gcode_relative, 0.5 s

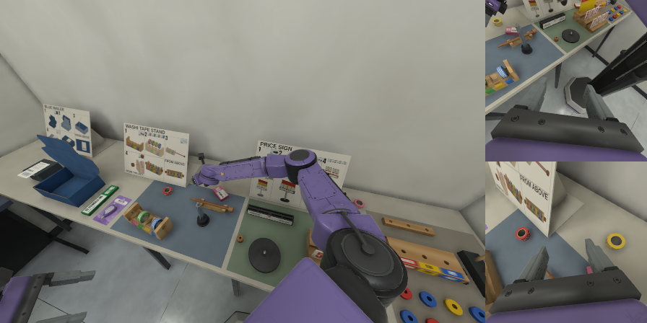R 694 -228 920, 71 -1 -71, -2 -100 0, 72. L 400 193 1054, -21 -74 -64, -96 27 1, 72. Base. Head -38 42. Camera 116 -51 1539, 59 -45 -67, -61 -79 0

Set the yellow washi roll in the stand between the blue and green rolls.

T1 G91 G1 X6.1 Y-99.9 Z-47.6 A-0.3 B-1.0 C-11.8 S71.6
